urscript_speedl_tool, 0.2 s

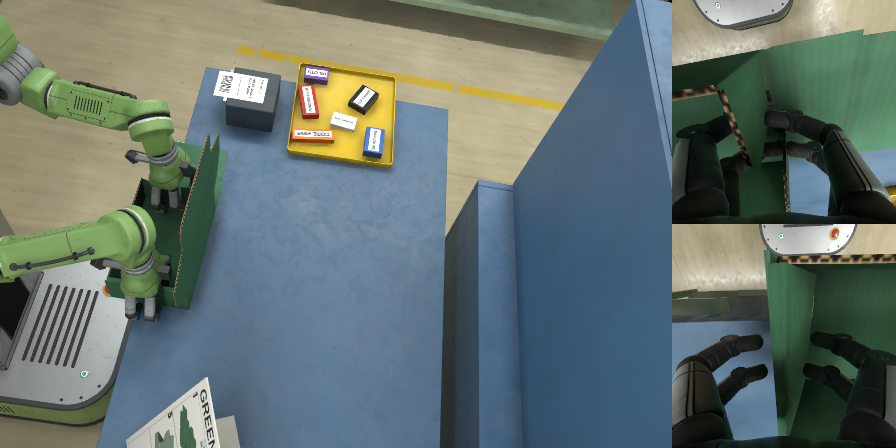R -197 1221 529, 7 100 -1, 11 0 99, 47, tips 19 -28 131, 18 35 136, -18 28 131, -18 -26 130. L -170 1234 768, 18 98 -4, 31 -1 95, 0, tips 19 -13 127, 18 -26 133, -18 -6 129, -18 10 128. Base. Camera 2064, 12 85 51, 99 -13 0

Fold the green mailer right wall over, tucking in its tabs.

speedl(in_tool([0.002, 0.000, 0.011, 0.00, 0.00, 0.00]), a=5) # right
rq_move(171) # right
set_thumb([0.000, 0.014, 0.000]) # right
set_index([0.000, 0.000, 0.000]) # right
set_middle([0.000, 0.011, 0.000]) # right
set_ring([0.000, 0.016, 0.000]) # right
speedl(in_tool([0.000, 0.000, 0.000, 0.00, 0.00, 0.00]), a=5) # left
rq_move(255) # left
set_thumb([0.000, 0.000, 0.000]) # left
set_index([0.000, 0.000, 0.000]) # left
set_middle([0.000, 0.000, 0.000]) # left
set_ring([0.000, 0.000, 0.000]) # left
set_base([0.000, 0.000, 0.00])
